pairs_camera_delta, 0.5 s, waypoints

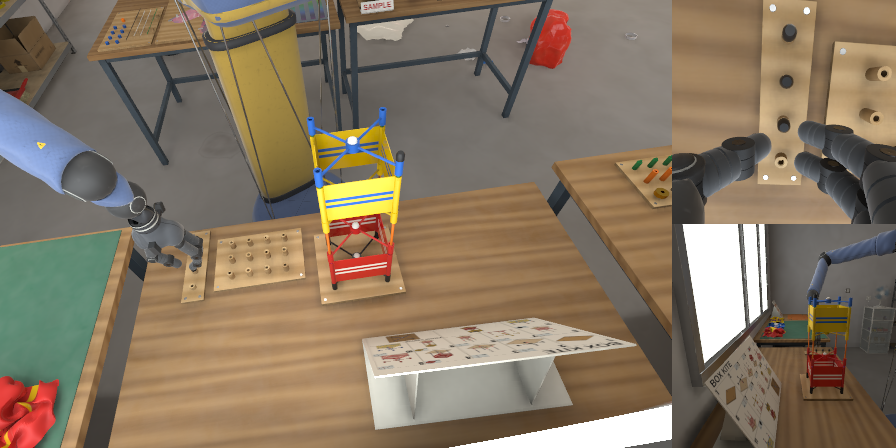R -399 97 945, 10 55 83, 99 -17 -1, 22, tips 0 -23 176, 15 22 178, -15 21 178. Base. Camera 869, -7 -60 -80

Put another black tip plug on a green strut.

position x=+5 y=+25 z=+33 rotation rx=-0.3 ry=+0.6 rz=+0.0 grip=-1 thumb thumb_x=+0 thumb_y=-1 thumb_z=+0 index index_x=+0 index_y=+0 index_z=+0 middle middle_x=+0 middle_y=+0 middle_z=+0 | base forward=+0 left=+0 turn_left=+0.0
